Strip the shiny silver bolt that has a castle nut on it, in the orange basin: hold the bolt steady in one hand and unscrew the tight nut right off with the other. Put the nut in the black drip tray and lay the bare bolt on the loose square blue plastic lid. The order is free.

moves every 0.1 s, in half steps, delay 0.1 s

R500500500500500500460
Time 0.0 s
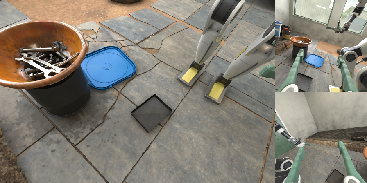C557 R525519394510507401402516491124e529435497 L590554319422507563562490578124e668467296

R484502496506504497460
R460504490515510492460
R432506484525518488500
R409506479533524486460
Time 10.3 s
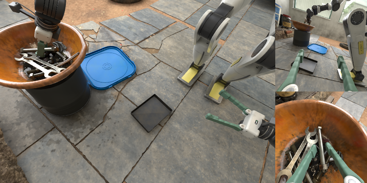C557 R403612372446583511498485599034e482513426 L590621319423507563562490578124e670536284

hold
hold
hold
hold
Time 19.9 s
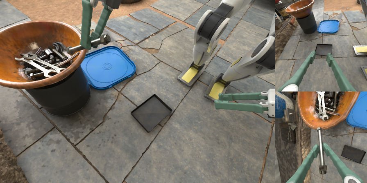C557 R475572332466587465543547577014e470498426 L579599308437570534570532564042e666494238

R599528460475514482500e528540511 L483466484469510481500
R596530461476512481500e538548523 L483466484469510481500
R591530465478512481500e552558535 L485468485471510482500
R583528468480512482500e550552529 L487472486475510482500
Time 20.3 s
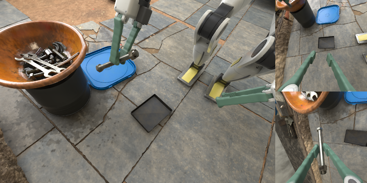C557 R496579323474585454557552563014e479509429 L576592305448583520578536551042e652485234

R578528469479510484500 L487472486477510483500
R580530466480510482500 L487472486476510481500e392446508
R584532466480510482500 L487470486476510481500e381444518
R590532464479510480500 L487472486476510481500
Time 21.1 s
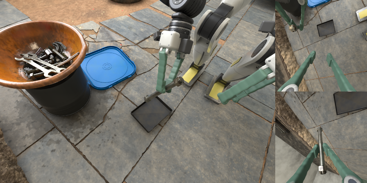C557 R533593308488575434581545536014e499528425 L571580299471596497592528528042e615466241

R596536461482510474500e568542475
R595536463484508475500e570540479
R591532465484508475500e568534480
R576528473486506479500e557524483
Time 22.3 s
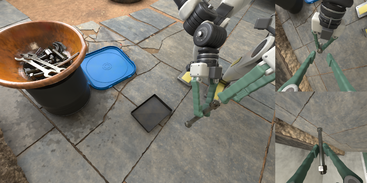C557 R563605296500563422594526521014e520538418 L570579298474596495593526527042e612465243

hold
hold
hold
hold
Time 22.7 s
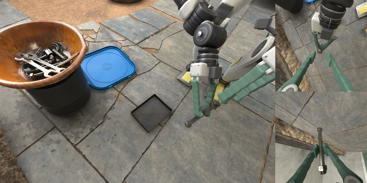C557 R563605296500563422594526521014e520538418 L570579299474596495593526527042e612465243

hold
hold
hold
hold
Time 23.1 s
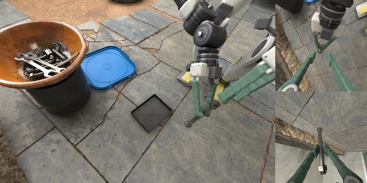C557 R563605296500563422594526521014e520538418 L570579299474596495593526527042e612465243

hold
hold
hold
hold
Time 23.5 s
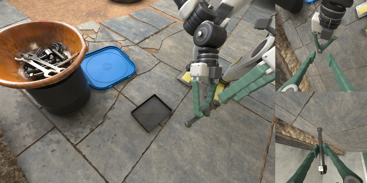C557 R563605296500563422594526521014e520538418 L570579299474596495593526527042e612465243

hold
hold
hold
hold
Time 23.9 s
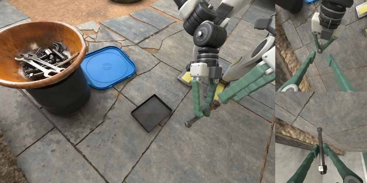C557 R563605296500563422594526521014e520538418 L570579299474596495593526527042e612465243

hold
hold
hold
hold
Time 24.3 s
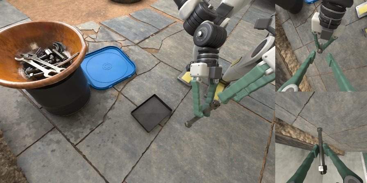C557 R563605296500563422594526521014e520538418 L570579299474596495593526527042e612465243

hold
hold
hold
hold
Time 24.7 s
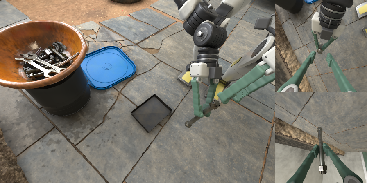C557 R563605296500563422594526521014e520538418 L570579299474596495593526527042e612465243

hold
hold
hold
hold
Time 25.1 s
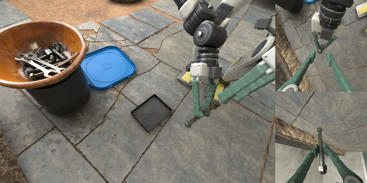C557 R563605296500563422594526521014e520538418 L570579299474596495593526527042e612465243

hold
hold
hold
hold
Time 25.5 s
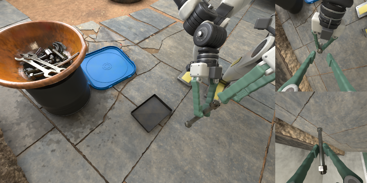C557 R563605296500563422594526521014e520538418 L570579299474596495593526527042e612465243

hold
L496504498498508499494
L494510499496518495500
L489516499492524494500
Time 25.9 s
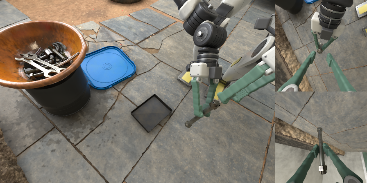C557 R563605296500563422594526521014e520538418 L570580298474597495594526523040e612465243

L487522500490528493500
L487532500492526494500
L486538497494520494500
L490536497497512496500
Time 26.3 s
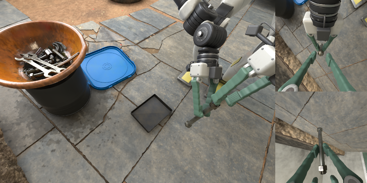C557 R563605296500563422594526521014e520538418 L567585298478597494597522505036e608466246

R500498500 L492526498498504499500
L496514498
hold
L500500500
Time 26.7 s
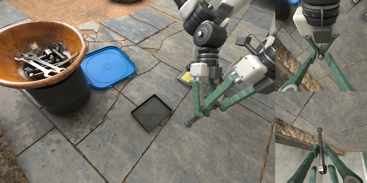C557 R563605296500563422594526521014e520538418 L566591298479598493598521500036e607470248

hold
hold
hold
hold
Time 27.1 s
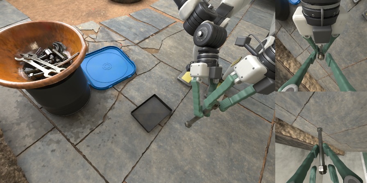C557 R563605296500563422594526521014e520538418 L566591298479598493598521500036e607470248

hold
hold
hold
hold
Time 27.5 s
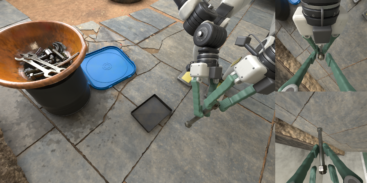C557 R563605296500563422594526521014e520538418 L566590298479598493598521500036e607470248

hold
hold
hold
hold
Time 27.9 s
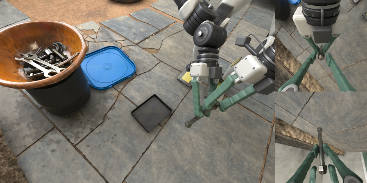C557 R563605296500563422594526521014e520538418 L566590298479598493598521500036e607470248

hold
hold
hold
hold
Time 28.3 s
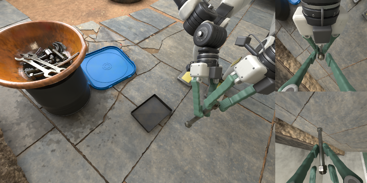C557 R563605296500563422594526521014e520538418 L566590298479598493598521500036e607470248

hold
hold
hold
hold
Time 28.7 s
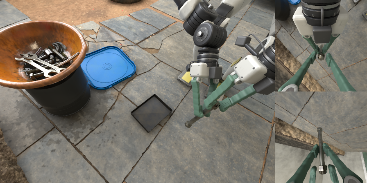C557 R563605296500563422594526521014e520538418 L566590298479598493598521500036e607470248

hold
hold
hold
hold
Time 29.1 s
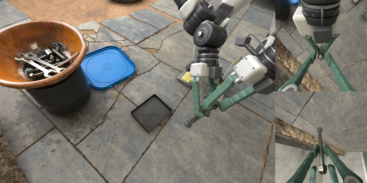C557 R563605296500563422594526521014e520538418 L566590298479598493598521500036e607470248

hold
hold
hold
hold
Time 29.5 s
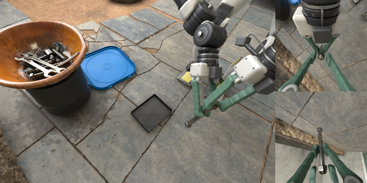C557 R563605296500563422594526521014e520538418 L566590298479598493598521500036e607470248

hold
hold
hold
hold
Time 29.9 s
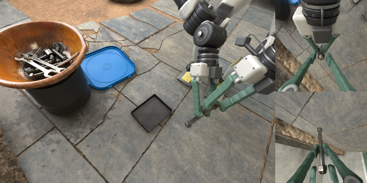C557 R563605296500563422594526521014e520538418 L566590298479598493598521500036e607470248

hold
hold
hold
hold
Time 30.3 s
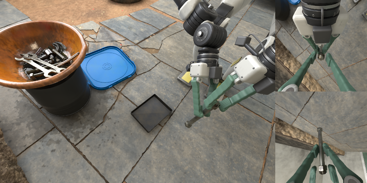C557 R563605296500563422594526521014e520538418 L566590298479598493598521500036e607470248

hold
hold
hold
hold
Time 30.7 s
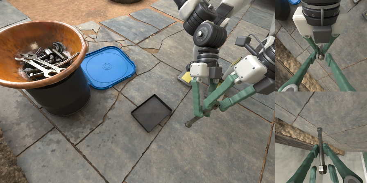C557 R563605296500563422594526521014e520538418 L566590298479598493598521500036e607470248

hold
hold
hold
hold
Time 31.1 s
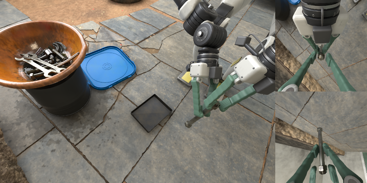C557 R563605296500563422594526521014e520538418 L566590298479598493598521500036e607470248

hold
hold
hold
hold
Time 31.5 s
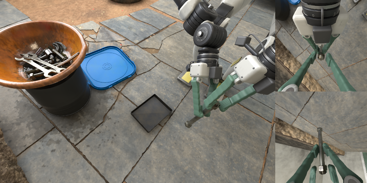C557 R563605296500563422594526521014e520538418 L566590298479598493598521500036e607470248

hold
hold
hold
hold
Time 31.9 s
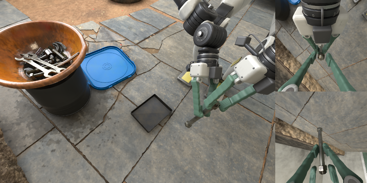C557 R563605296500563422594526521014e520538418 L566590298479598493598521500036e607470248

hold
hold
hold
hold
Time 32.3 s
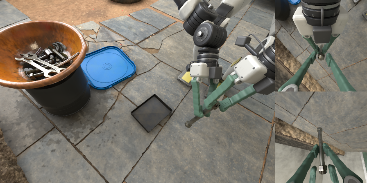C557 R563605296500563422594526521014e520538418 L566590298479598493598521500036e607470248

hold
hold
hold
hold
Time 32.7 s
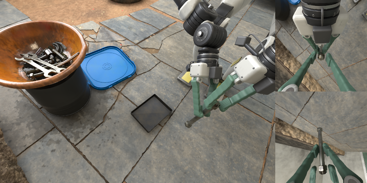C557 R563605296500563422594526521014e520538418 L566590298479598493598521500036e607470248

hold
L500500500500500500464
hold
L502498501
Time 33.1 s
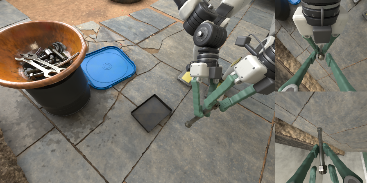C557 R563605296500563422594526521014e520538418 L566590298479598493598521500036e607470248

hold
hold
hold
hold
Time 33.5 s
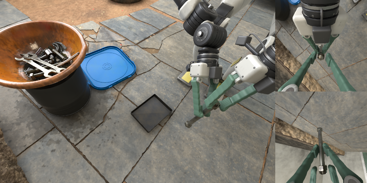C557 R563605296500563422594526521014e520538418 L566590298479598493598521500025e607470248

hold
hold
hold
hold
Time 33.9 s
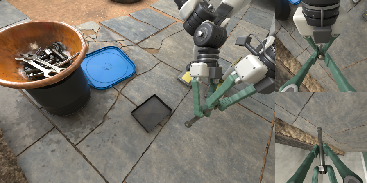C557 R563605296500563422594526521014e520538418 L566590298479598493598521500022e607470248

R500500500500500500530
hold
L500500500
hold
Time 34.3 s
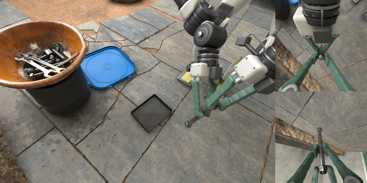C557 R563605296499563422594526520021e520538418 L566590298479598493598521500022e607470248

hold
hold
hold
hold
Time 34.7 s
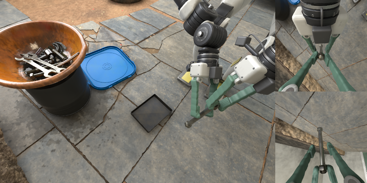C557 R563605296500563422594526520044e520538418 L566591298479598493598521500022e607470248

Re490496493
Re475492480
Re464488469
Re461486463
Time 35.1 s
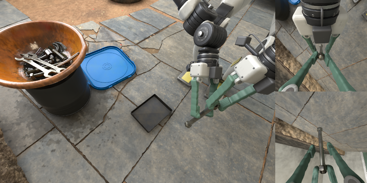C557 R563605296499563422594526520044e516537414 L566591298479598493598521500022e607470248

Re462482461
Re464482460
Re467482460
R501500498e470480459
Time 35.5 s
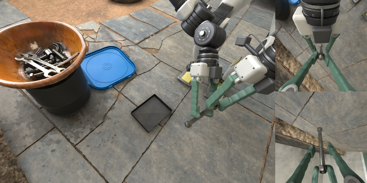C557 R563605296499563422594526520044e508533406 L566591298479598493598521500022e607470248

Re474478456
Re474478456
Re474478455
R500500500e477478454
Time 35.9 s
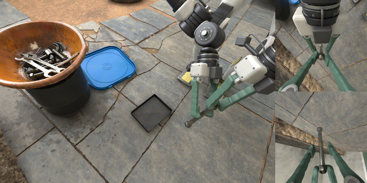C557 R563605296499563422594526520044e503529396 L566591298479598493598521500022e607470248

R498510499e489484462
R492534498501504498500e506498480
R488556496502512496500e528514495
R486570497505520496500
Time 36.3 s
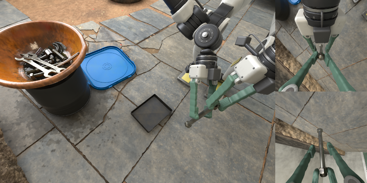C557 R562610295498563422595525518044e504528391 L566590298479598493598521500022e607470248

R487568495506526494500
R486558497506526494500
R489540499505518496500
R496520500503510499500
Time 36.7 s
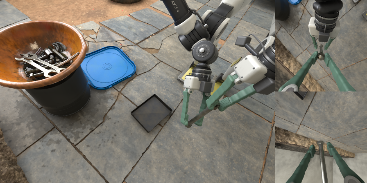C557 R559623294488566426598521502044e515534392 L566591298479598493598521500022e607470248

hold
hold
hold
hold
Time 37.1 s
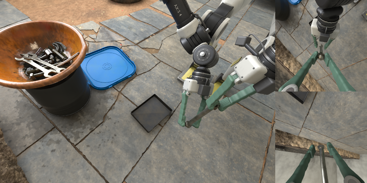C557 R559625294486566427598521500044e516534392 L566591298479598493598521500022e607470248

hold
hold
hold
hold
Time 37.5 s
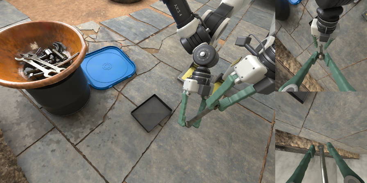C557 R559625294486566427598521500044e516534392 L566591298479598493598521500022e607470248

hold
hold
hold
hold
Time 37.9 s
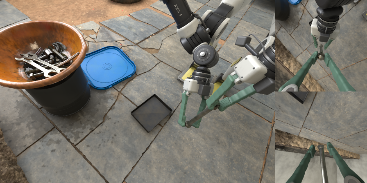C557 R559625294486566427598521500044e516534392 L566591298479598493598521500022e607470248

hold
hold
hold
hold
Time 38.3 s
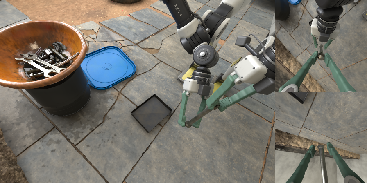C557 R559625294486566427598521500044e516534392 L566591298479598493598521500022e607470248

hold
hold
hold
hold
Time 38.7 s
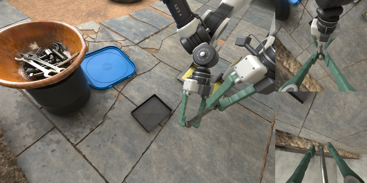C557 R559625294486566427598521500044e516534392 L566591298479598493598521500022e607470248

hold
hold
hold
hold
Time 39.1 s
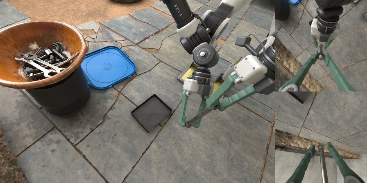C557 R559625294486566427598521500044e516534392 L566591298479598493598521500022e607470248

hold
hold
hold
hold
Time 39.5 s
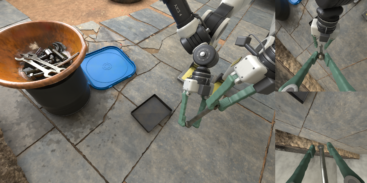C557 R559625294486566427598521500044e516534392 L566591298479598493598521500022e607470248

hold
hold
hold
hold
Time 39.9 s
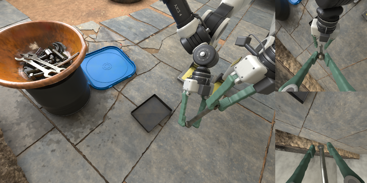C557 R559625294486566427598521500044e516534392 L566591298479598493598521500022e607470248

hold
hold
hold
hold
